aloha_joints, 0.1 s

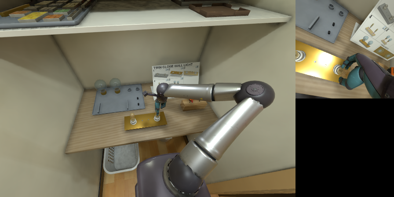R joints 58 56 77 116 105 -60 -114, 448 5 961, -41 10 -91, 89 -20 -42, 30, tips 15 25 124, 24 68 125, 7 71 125, -10 40 63, -21 40 57. Torso joints 730. Base. Camera 20 141 1613, 65 -10 -75, -15 -99 0
[1.012, 0.979, 1.350, 2.026, 1.838, -1.047, -1.982, 0.31, 0.015, 0.025, 0.124, 0.024, 0.068, 0.125, 0.007, 0.071, 0.125, -0.010, 0.040, 0.063, -0.021, 0.040, 0.057, 0.730, 0.000, 0.000, 0.000]

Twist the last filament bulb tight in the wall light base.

[0.952, 0.871, 1.270, 2.041, 1.901, -1.085, -1.330, 0.15, 0.016, 0.036, 0.121, 0.023, 0.063, 0.124, 0.005, 0.062, 0.122, -0.010, 0.040, 0.060, -0.020, 0.040, 0.056, 0.729, 0.000, 0.000, 0.000]
